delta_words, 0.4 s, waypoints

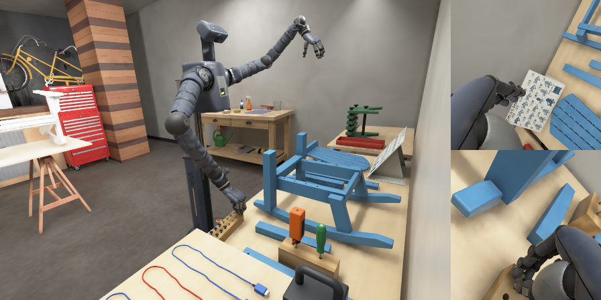R 19 603 926, 0 100 0, 90 0 -43, 0, tips 15 38 125, 24 52 126, 7 54 125, -10 40 66, -21 40 59. L 555 -108 1511, 14 95 27, -49 -17 86, 96, tips 15 12 123, 21 -106 124, 4 -106 125, -13 -107 122, -28 -104 102. Base. Camera 664, -2 30 95, 100 7 0

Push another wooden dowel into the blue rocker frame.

R right 8 up 44 near 5t500501499i500501499m500500499r500500498l499500499 L away 1
